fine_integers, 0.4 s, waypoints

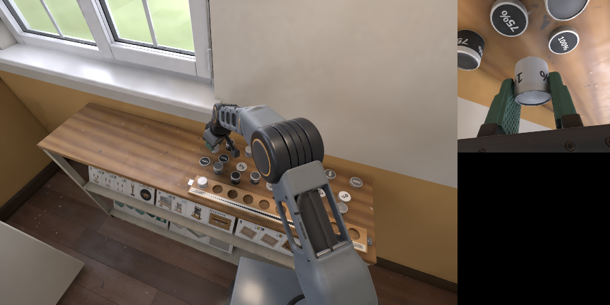R 549 384 91, 16 30 -94, -89 45 0, 34. Base. Camera 14 186 718, 62 16 -77, 25 -97 0
54866,38439,9122,-14801,24117,2573,3444,0,0,0

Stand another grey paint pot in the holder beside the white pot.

43708,29022,9691,-19279,21127,3362,2366,-3,0,0
